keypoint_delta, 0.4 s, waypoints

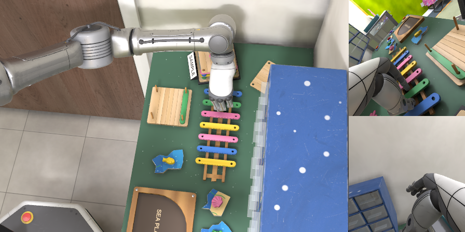R -61 951 100, 58 63 53, 76 -17 -63, 104, tips 9 -10 133, 25 112 135, 7 113 135, -11 113 131. L 43 1320 656, 14 99 -2, 14 0 99, 10, tips 15 -32 134, 16 -69 136, 7 -47 80, -11 -44 71. Base. Camera 1348, -7 90 42, 100 7 0

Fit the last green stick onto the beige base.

R500500500500500499500500499 L501505500497500496499499505t500500500i500500500m500500500r500500500 B500500500
